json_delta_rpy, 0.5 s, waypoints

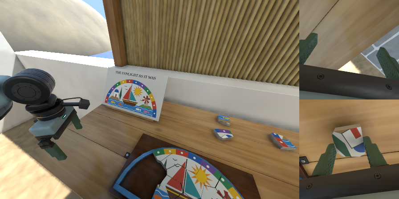R 287 -450 53, 0 0 -100, -27 -96 0, 51. L 427 298 111, 0 0 -100, -97 -22 0, 110. Base. Camera 229 6 423, 83 6 -55, 7 -100 0

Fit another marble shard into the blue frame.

{"right": {"position": {"x": 49.2, "y": 97.9, "z": 31.5}, "rotation": {"roll": 0.6, "pitch": 0.3, "yaw": 33.6}, "grip": 0.24}, "left": {"position": {"x": 0.0, "y": 0.2, "z": -0.1}}}
